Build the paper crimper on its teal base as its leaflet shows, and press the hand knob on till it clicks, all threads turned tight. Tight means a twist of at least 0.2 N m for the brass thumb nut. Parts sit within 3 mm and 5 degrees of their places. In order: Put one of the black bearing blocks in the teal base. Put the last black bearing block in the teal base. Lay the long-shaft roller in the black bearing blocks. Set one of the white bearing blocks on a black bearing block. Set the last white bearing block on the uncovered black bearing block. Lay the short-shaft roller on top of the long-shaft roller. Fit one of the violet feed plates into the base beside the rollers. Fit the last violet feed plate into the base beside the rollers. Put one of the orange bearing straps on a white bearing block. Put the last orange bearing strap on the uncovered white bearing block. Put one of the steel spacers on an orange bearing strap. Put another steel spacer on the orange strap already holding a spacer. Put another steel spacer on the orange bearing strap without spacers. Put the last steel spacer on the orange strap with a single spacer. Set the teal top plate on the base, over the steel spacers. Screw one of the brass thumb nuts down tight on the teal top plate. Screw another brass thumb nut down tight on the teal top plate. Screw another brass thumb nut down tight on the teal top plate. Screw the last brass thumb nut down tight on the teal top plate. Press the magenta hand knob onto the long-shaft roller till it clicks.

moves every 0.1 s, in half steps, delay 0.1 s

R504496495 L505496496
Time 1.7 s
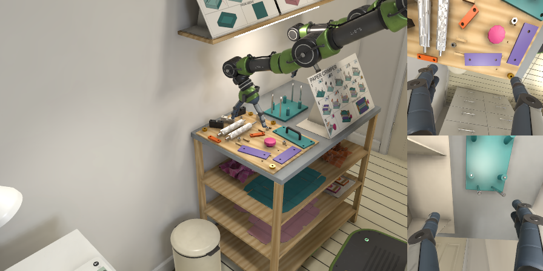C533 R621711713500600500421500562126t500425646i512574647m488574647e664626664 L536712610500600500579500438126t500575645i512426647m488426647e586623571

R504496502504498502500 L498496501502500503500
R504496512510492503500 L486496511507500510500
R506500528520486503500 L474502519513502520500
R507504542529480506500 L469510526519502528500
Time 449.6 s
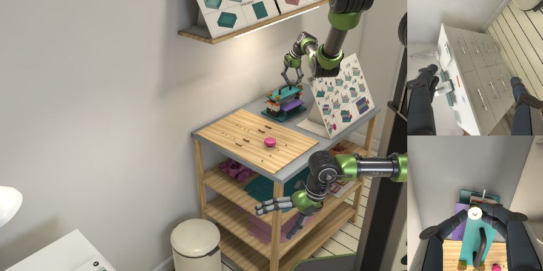C533 R604719717505600498588495452024t500478645i512520647m488519646e616658623 L542719463424564499564576501126t500575645i512426647m488426647e659666465

R500496497499356502500t500499501m500503501
R500496497499356502500i500502500
R500496497499356502500m500502500
R500496494499358502500t500499500
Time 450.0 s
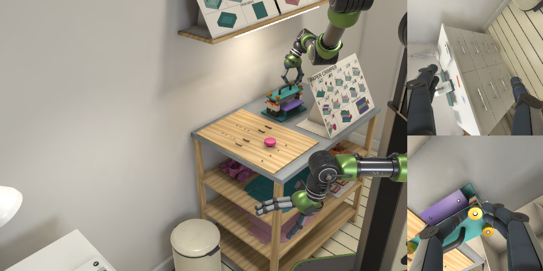C533 R604719717505600502597495523026t500478645i512521647m488521647e616649636 L542719463424564499564576501126t500575645i512426647m488426647e659666465

R501496493497358500500
R501496493497382500500
R500496494497426500500
hold
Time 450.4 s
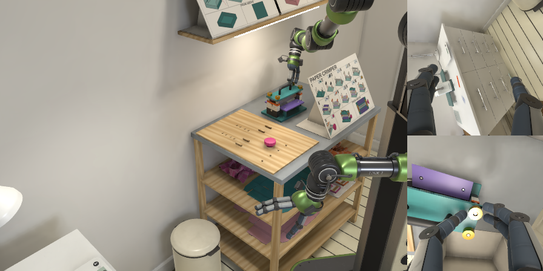C533 R604719717501600504543495590028t500477645i512522647m488522646e613637648 L542719463424564499564576501126t500575645i512426647m488426647e659666465

hold
hold
hold
R500496497500514500500t500504500i500495500m500496500
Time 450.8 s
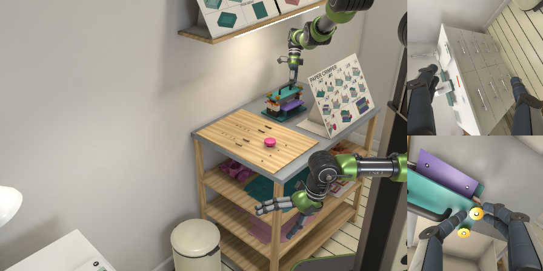C533 R604719716501600504529496596028t500477645i512522647m488522646e612634650 L542719463424564499564576501126t500575645i512426647m488426647e659666465

R498496499500536500500t500505500
R500498500500572500500i500495500m500496500
R500498500500606500500t500502500i500499500m500499500
R501498498500628500500t500504499i500496499m500497500
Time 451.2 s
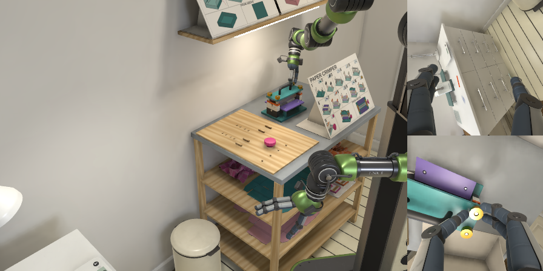C533 R604719717502600503546496589020t500481645i512518647m488519646e613637648 L542719463424564499564576501126t500575645i512426647m488426647e659666465

R500498497502638501500t500510496i500492497m500493498
R498498499502642501500t500516493i500488495m500489496
R501498498502644501500m500489496
R501498498500644503500i500489496m500489496
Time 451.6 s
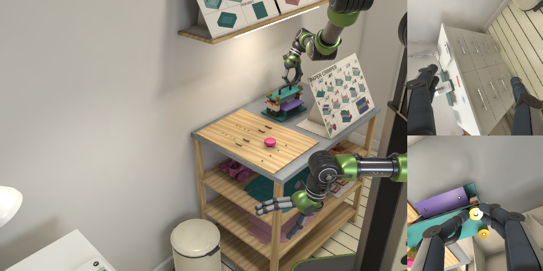C533 R604719717505600501594495533015t500483644i512515646m488516646e616648637 L542719463424564499564576501126t500575645i512426647m488426647e659666465

R501496498502644501500
R501496498502644501500
R501496498502642501500
R503498497503642500500
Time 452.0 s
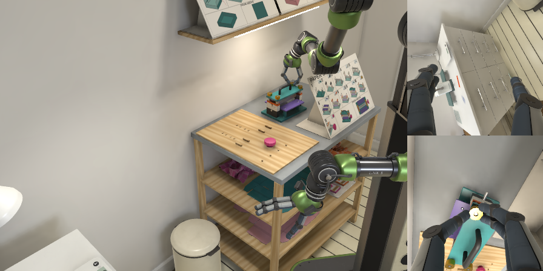C533 R604720717504600497592495462014t500483644i512514646m488515646e616658624 L542719463424564499564576501126t500575645i512426647m488426647e659666465

R504496498503634500500
R501496498503596500500
R500496500503554500500
hold
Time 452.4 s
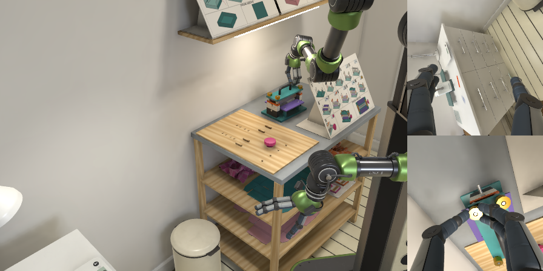C533 R604720717501600495537495407014t500483644i512514646m488515645e613662617 L542719463424564499564576501126t500575645i512426647m488426647e659666465

hold
hold
hold
R501496498501484498500t500507498i500495499m500495499
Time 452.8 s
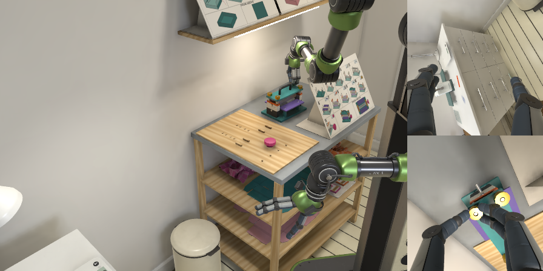C533 R604720717500600496522496403014t500483644i512514646m488515646e613662616 L542719463424564499564576501126t500575645i512426647m488426647e659666465

R500494497501464498500t500499500i500499500m500499500
R501494496500426497500t500498500i500501500m500501500
R500496497500392497500t500498500i500502500m500503500
R500496497500370500500t500498500i500503500m500504500
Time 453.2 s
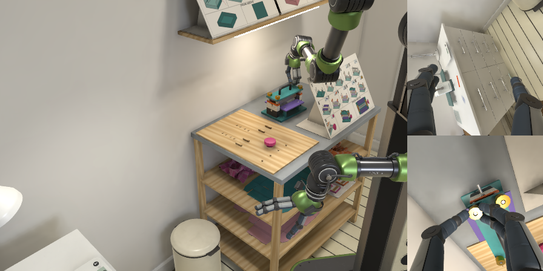C533 R604719717501600496539496408017t500481645i512515646m488515646e613662617 L542719463424564499564576501126t500575645i512426647m488426647e659666465

R500498497502360501500
R500498497500358503500t500499499i500501499
R500496497500356503500t500500499
R500496497500356503500t500501500i500503500m500501500
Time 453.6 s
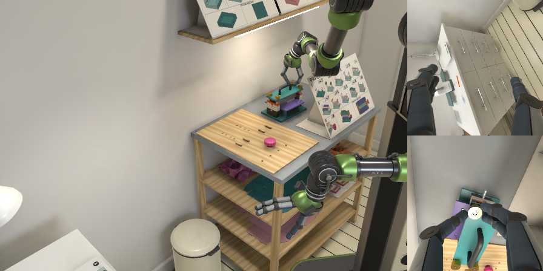C533 R604719717505600498592495462023t500479645i512518646m488519646e616658625 L542719463424564499564576501126t500575645i512426647m488426647e659666465

R500496497500356503500t500500501m500502500
R501498496499358502500t500499501i500503501
R501496496499358502500t500498501i500502501
R501496496497358500500i500502500m500501500
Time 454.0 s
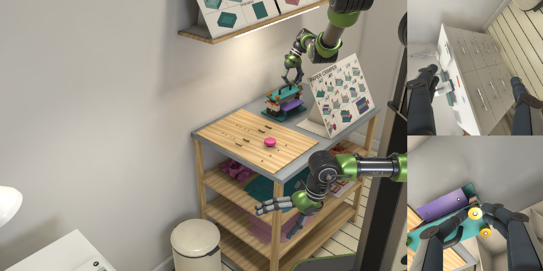C533 R604719717504600503590495542025t500479645i512520646m488521646e616648638 L542719463424564499564576501126t500575645i512426647m488426647e659666465

R500496494497364500500m500501500
R500496494497402500500i500501500
hold
hold
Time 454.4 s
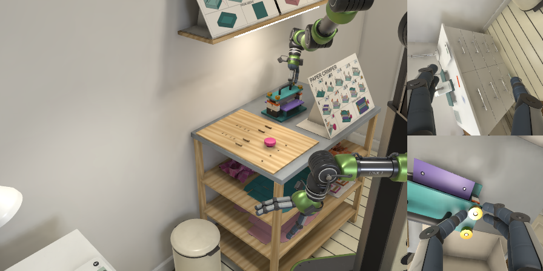C533 R604720717501600504537496593027t500477645i512522646m488522646e613636648 L542719463424564499564576501126t500575645i512426647m488426647e659666465

hold
hold
hold
R500498497500514500500t500505500i500495500m500496500
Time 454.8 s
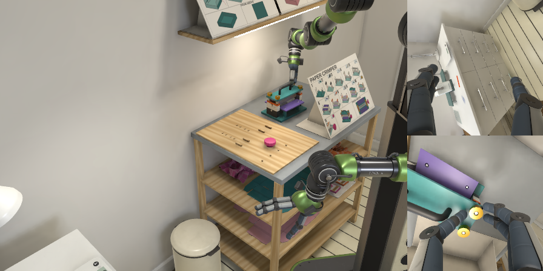C533 R604719717501600504529496596028t500477645i512522647m488522646e612634650 L542719463424564499564576501126t500575645i512426647m488426647e659666465

R500498497500536500500
R500500497500572500500t500505500i500495500m500496500
R500500497500606500500t500501500i500499500m500501500
R500498497500630500500t500504499i500497499m500497500
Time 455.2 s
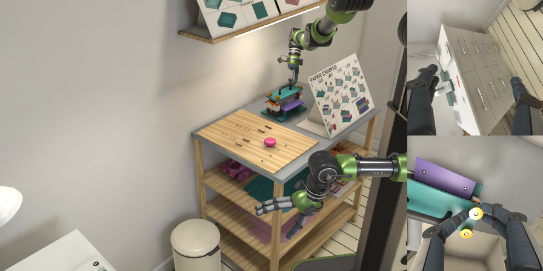C533 R604719717502600504540496592020t500481645i512518647m488519646e613637648 L542719463424564499564576501126t500575645i512426647m488426647e659666465

R501498498500640500500t500510496i500493497m500493498
R498498499502642501500t500516493i500488496m500488496
R500498500502642501500
R502496501502642501500t500515494i500488496
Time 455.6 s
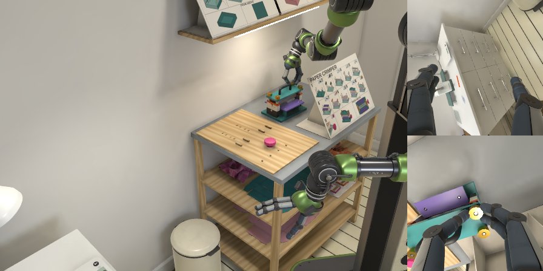C533 R604720717505600501591495542017t500482645i512517646m488516646e616649637 L542719463424564499564576501126t500575645i512426647m488426647e659666465

R502496501502644501500
R503496500502644501500
R503496500502644501500
R506496500503642500500
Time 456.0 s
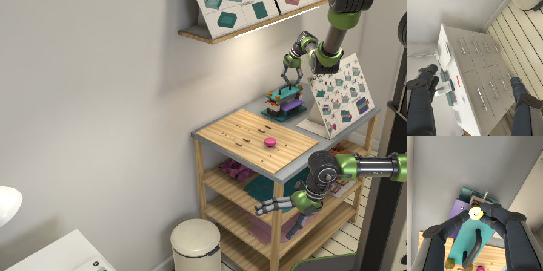C533 R604720717504600497588495452015t500483645i512517646m488515645e616658624 L542719463424565499565576501126t500575645i512426647m488426647e659666465

R506496500503634500500
R504496498504596498500
R504496498504554498500
hold
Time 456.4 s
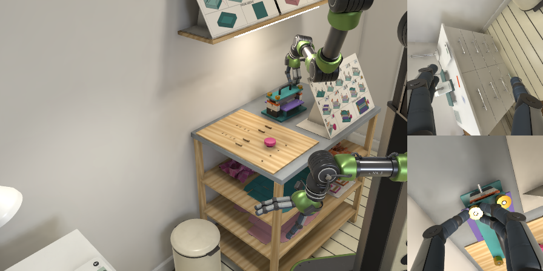C533 R604720717500600495532495405015t500483645i512516646m488514645e613662617 L542719463424565499565576501126t500575645i512426647m488426647e659666465

R504496498
hold
hold
R504494498501484498500t500508497i500494498m500496499
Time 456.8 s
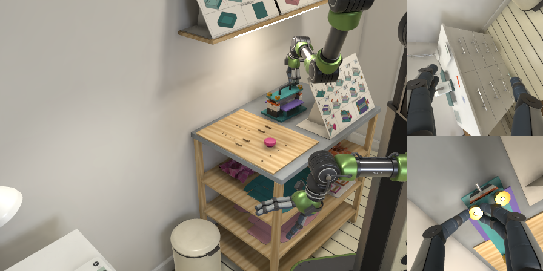C533 R604720717500600496522496403015t500483645i512516646m488514645e613663616 L542719463424564499564576501126t500575645i512426647m488426647e659666465

R503494497500464500500t500499500i500499500m500499500
R503494497500426500500t500498500i500501500m500502500
R503494497500394500500t500498500i500503500m500503500
R500496497500370500500t500498500i500504500m500504500
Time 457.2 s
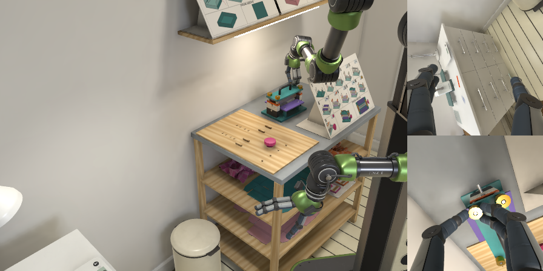C533 R604719717501600496540496408018t500481645i512517647m488515646e613662617 L542719463424565499564576501126t500575645i512426647m488426647e659666465

R500498497502360501500
R497498497502358501500
R498496499500358503500
R500496497500356503500m500501500
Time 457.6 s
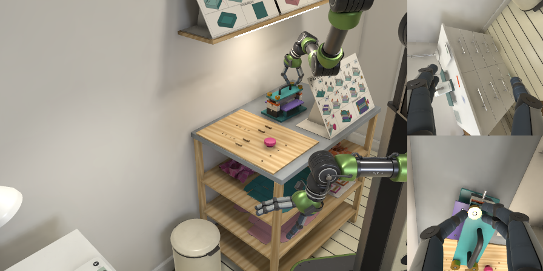C533 R604719717505600498592495462024t500478645i512521647m488519646e616658625 L542719463424564499564576501126t500575645i512426647m488426647e659666465

R500496497500356503500t500499500m500502500
R501498496499356502500i500501500m500503501
R500498494499358502500
R500498494497358500500t500499500
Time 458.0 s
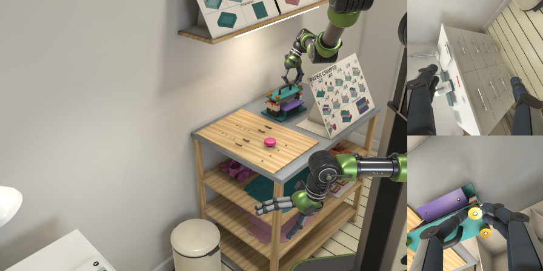C533 R604720717504600503590495542026t500478645i512521647m488520646e616648638 L542719463424564499564576501126t500575645i512426647m488426647e659666465

R500496494497366500500
R500496494497404500500
R500496494497446500500
R501496496
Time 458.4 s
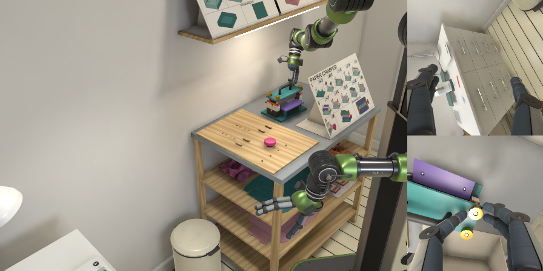C533 R604720717501600504537496593028t500477645i512522647m488522647e613636648 L542719463424564499564576501126t500575645i512426647m488426647e659666465

R501496496500494500500
hold
hold
hold
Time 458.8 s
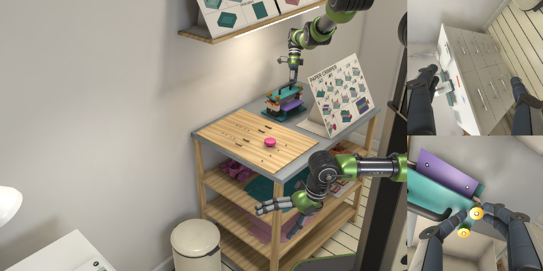C533 R604719716501600504529496596028t500477645i512522647m488522647e612635649 L542719463424564499564576501126t500575645i512426647m488426647e659666465

hold
hold
R501498498500516500500t500504500i500496500m500496500
R500498500500536500500i500495500m500495500
R500498500500572500500t500504500i500495500m500495500
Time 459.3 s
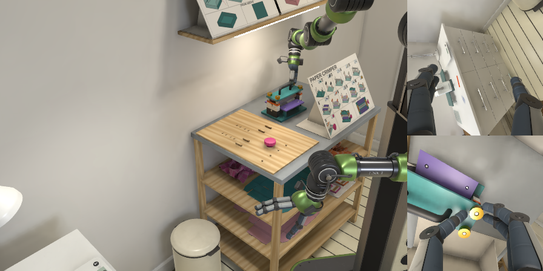C533 R604720716501600504533496594025t500479645i512521647m488520647e612635649 L542719463424564499564576501126t500575645i512426647m488426647e659666465

R500498500500606500500t500501500i500499500m500499500
R501500498500630500500t500505499i500496499m500496499
R500498497500638500500t500511496i500492497m500492497
R498498499502642501500t500516493i500488495m500488495
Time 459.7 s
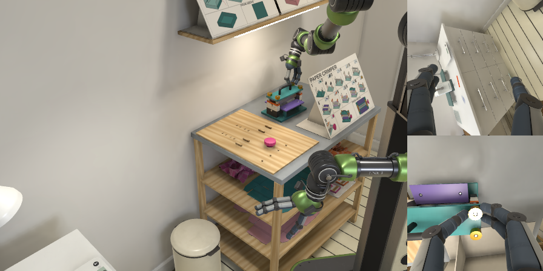C533 R604720717504600503574495567020t500480645i512517647m488517647e615642643 L542719463424564499564576501126t500575645i512426647m488426647e659666465

R500498500502642501500i500490496m500490496
R500496500500644503500t500514494i500490496m500490496
R502496501502644501500t500514495m500490497
R503496500502642501500
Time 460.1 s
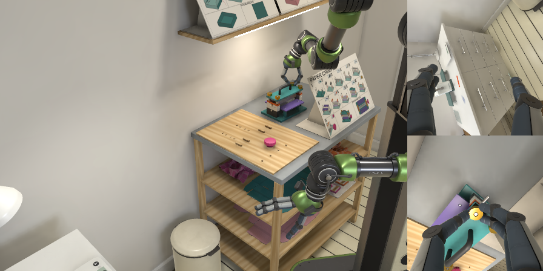C533 R604720717505600498598495481014t500483644i512515645m488514645e616654630 L542719463424565499565576501126t500575645i512426647m488426647e659666465

R503496500503642500500
R503496500503642500500
R503496500503636500500
R503496500504596501500
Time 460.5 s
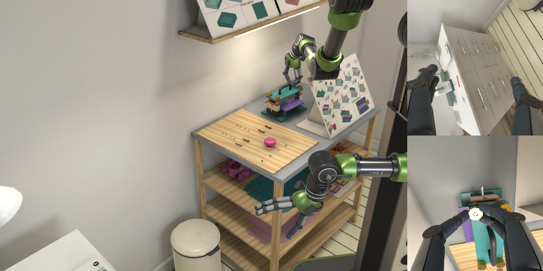C533 R604720717503600495561495421014t500483644i512515645m488514646e614661620 L542719463424564499564576501126t500575645i512426647m488426647e659666465

R503496500503552500500
hold
R501496498501506498500t500513495i500491497m500491496
Rt500512495
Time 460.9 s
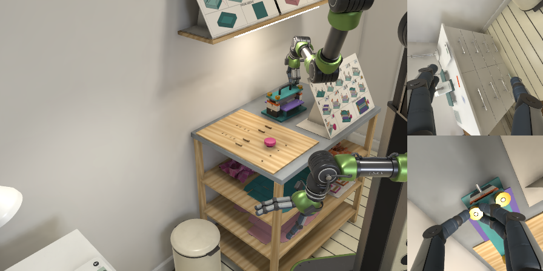C533 R604720718500600496523496403014t500483644i512515645m488514646e613662616 L542719463424564499564576501126t500575645i512426647m488426647e659666465

Rm500491497
hold
R501496498500492500500t500506498i500495499m500495499
R501494498500478500500t500500501i500499500m500499500
R501492496500448500500t500498500i500501500m500501500
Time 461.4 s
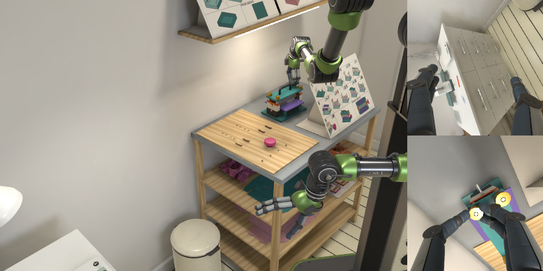C533 R604720718501600496524496403015t500483644i512515646m488515646e613662616 L542719463424564499564576501126t500575645i512426647m488426647e659666465

R501494496500410500500t500497500i500502500m500503500
R500496497500380500500t500497499i500504499m500504499
R500498497500364500500
R500498497502358501500
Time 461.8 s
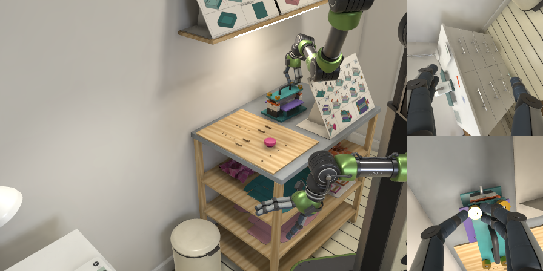C533 R604719717503600496554495416020t500479645i512517646m488517646e614661619 L542719463424564499564576501126t500575645i512426647m488426647e659666465

R500496497500356503500i500501500m500501500
R500496497500356503500i500501501m500502501
R500496497500358503500i500501501m500502501
R498498496499358502500t500500501
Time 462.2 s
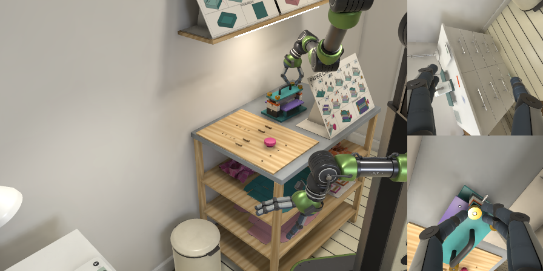C533 R604719717505600499598495482024t500478645i512520646m488519646e616654630 L542719463424564499564576501126t500575645i512426647m488426647e659666465

R500498494499358502500t500499501i500501500m500502500
R500498494497358500500
R501498496497358500500t500499500i500501500
R500496494497382500500
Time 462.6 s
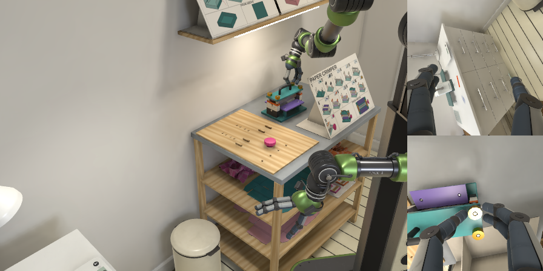C533 R604720717504600504580495560026t500478645i512521646m488521646e615643642 L542719463424564499564576501126t500575645i512426647m488426647e659666465

R500496494497424500500
R500496494
hold
hold
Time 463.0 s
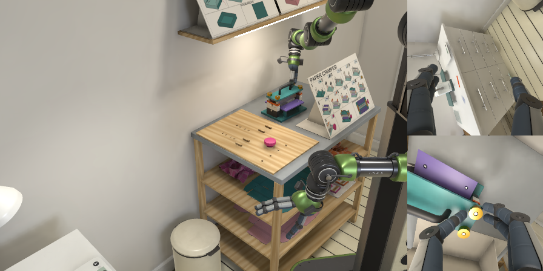C533 R604720717501600504531496595028t500477645i512522646m488522646e612635649 L542719463424564499564576501126t500575645i512426647m488426647e659666465

hold
R501496498500516500500t500504500i500496500m500497500
R500498497500536500500m500496500
R501498498502574501500t500504500i500496500m500496500
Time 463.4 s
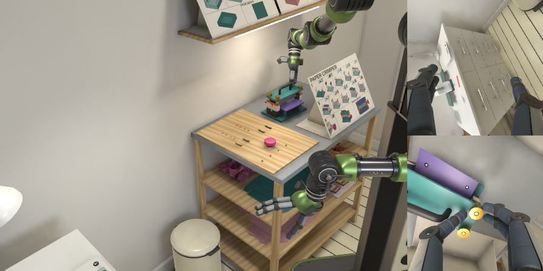C533 R604720716501600504529496596028t500477645i512522646m488522646e612634650 L542719463424564499564576501126t500575645i512426647m488426647e659666465

R498498499502606501500t500504500i500496500m500496500
R501498498502630501500i500498500m500499500
R498498499499638502500t500507497i500495498m500495498
R498498499499642502500t500513495i500491497m500492497
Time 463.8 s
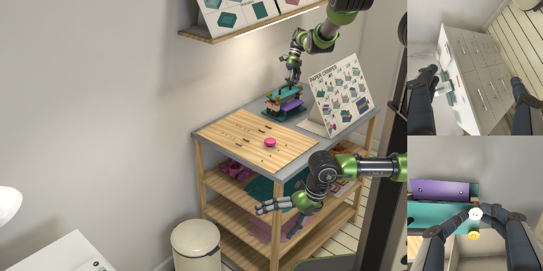C533 R604720717504600503574495567019t500481646i512517647m488517646e615643643 L542719463424564499564576501126t500575645i512426647m488426647e659666465

R500498500500642503500t500515493i500489496m500490496
R500498500502644501500t500515494i500488496
R503496500502644501500m500491497
R503496500502644501500
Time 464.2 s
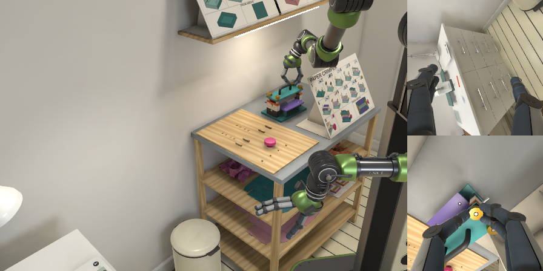C533 R604720717505600499600495492015t500483644i512516646m488515645e616654630 L542719463424565499565576501126t500575645i512426647m488426647e659666465

R503496500502642501500
R504498498503642500500
R504496498503634500500
R503496500504596498500
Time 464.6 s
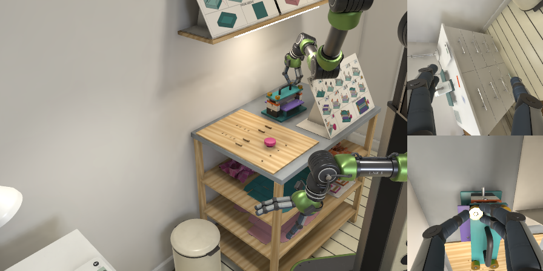C533 R604720717502600495561495421015t500483645i512515646m488514645e614661620 L542719463424564499564576501126t500575645i512426647m488426647e659666465

R503496500504554498500
hold
R501496498501506498500
hold
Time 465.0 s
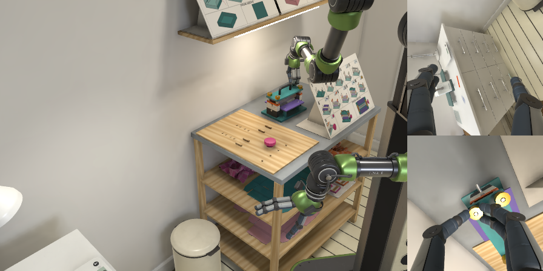C533 R604720718500600496523496403015t500483645i512516646m488515645e613662616 L542719463424564499564576501126t500575645i512426647m488426647e659666465

hold
hold
hold
R501494498500484500500t500509497i500493498m500495499
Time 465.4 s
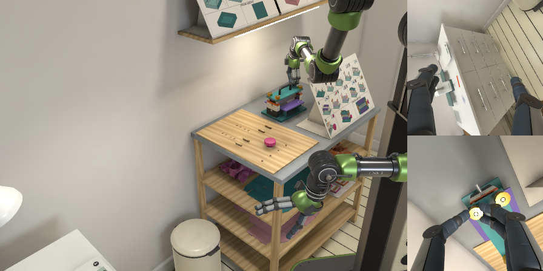C533 R604720718501600496523496403015t500483645i512516646m488515645e613662616 L542719463424564499564576501126t500575645i512426647m488426647e659666465

R501494498500464500500t500501500i500499500m500499500
R501494496500428500500t500499500i500501500m500501500
R501494496500394500500t500498500i500502500m500502500
R500496494502370501500t500497500i500503500m500504500
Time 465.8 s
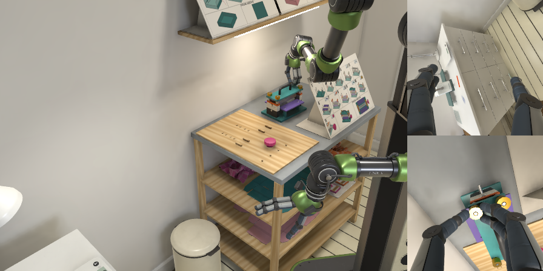C533 R604719717502600496547495412018t500481645i512517647m488516646e613662617 L542719463424564499564576501126t500575645i512426647m488426647e659666465

R500496497500360503500i500503500
R500498497500358503500t500499499
R498496499500358503500
R500496497500358503500i500502500m500501500
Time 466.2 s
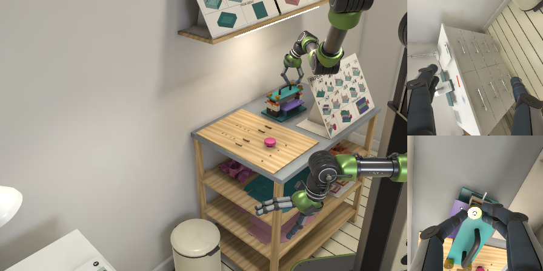C533 R604719717505600499596495472024t500479645i512520647m488519646e616657625 L542719463424564499564576501126t500575645i512426647m488426647e659666465

R498496496500356503500t500499500m500501500
R501498496499356502500t500499501i500502500m500502500
R500498494499358502500
R500498494499358502500
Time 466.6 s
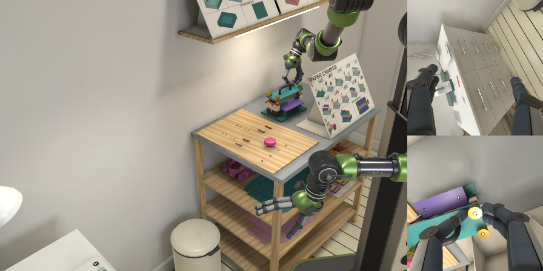C533 R604719717504600503590495542026t500478645i512521647m488520646e616648638 L542719463424564499564576501126t500575645i512426647m488426647e659666465

R500496494499366502500
R500496494497402500500m500501501
Rt500499500
hold
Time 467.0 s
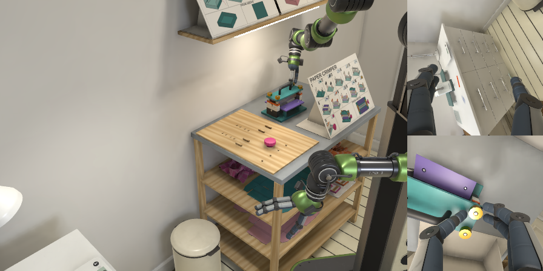C533 R604720717501600504533496594027t500477645i512522647m488522646e613636648 L542719463424564499564576501126t500575645i512426647m488426647e659666465

hold
hold
hold
R500498497500514500500t500505500i500495500m500494500
R498498499500536500500
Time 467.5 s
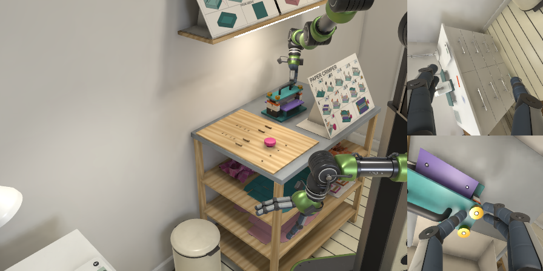C533 R604720716501600504529496596029t500476645i512522647m488522647e612634650 L542719463424564499564576501126t500575645i512426647m488426647e659666465

R500498500500572500500t500505500i500495500m500494500
R500498500500606500500t500501500i500499500m500498500
R501498498500630500500t500506498i500496499m500495498
R500498497502640501500t500512495i500492497m500491496
